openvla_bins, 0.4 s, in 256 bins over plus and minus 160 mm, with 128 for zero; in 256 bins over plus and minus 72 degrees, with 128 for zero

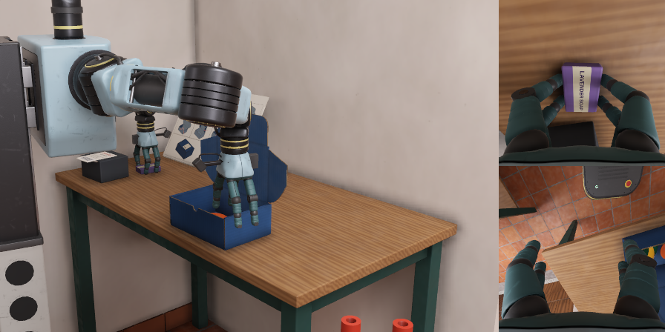R -32 97 1322, 0 96 27, -40 -25 88, 112, tips 19 -66 131, 19 66 131, -19 66 131, -19 -66 131. L -355 6 2128, 0 96 28, 54 24 -81, 44, tips 19 30 131, 19 -31 131, -19 -31 131, -19 30 131. Base. Camera 611, 0 -96 -28

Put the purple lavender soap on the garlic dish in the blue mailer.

128 128 128 128 128 128 255 128 128 128 128 128 128 128 128 128 128 128 128 128 109 123 128 128 128 67 128 128 128 128 128 128 128 128 128 128 128 128 128 128 128
